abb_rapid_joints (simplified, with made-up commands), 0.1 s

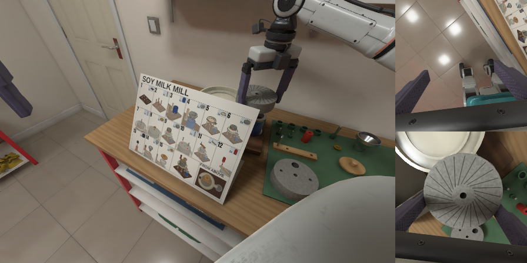R joints 116 73 -99 94 99 -105 36, 426 -444 209, 0 0 -100, -25 -97 0, 127. L joints 146 27 -116 85 -43 99 -129, 417 145 373, 0 0 -100, 0 -100 0, 128. Torso joints 398. Base. Head -30 43. Camera 143 -43 492, 63 -37 -68, -50 -87 0
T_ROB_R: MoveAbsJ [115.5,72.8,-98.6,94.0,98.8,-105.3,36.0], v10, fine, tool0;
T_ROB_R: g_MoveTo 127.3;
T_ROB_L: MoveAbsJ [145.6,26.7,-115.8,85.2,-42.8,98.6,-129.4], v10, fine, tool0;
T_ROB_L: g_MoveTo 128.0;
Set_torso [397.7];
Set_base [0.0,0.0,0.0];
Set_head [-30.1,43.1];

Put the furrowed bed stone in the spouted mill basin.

T_ROB_R: MoveAbsJ [113.2,67.0,-97.9,87.7,97.9,-103.3,27.0], v300, fine, tool0;
T_ROB_R: g_MoveTo 87.8;
T_ROB_L: MoveAbsJ [145.7,27.0,-115.8,85.5,-42.8,98.5,-129.3], v20, fine, tool0;
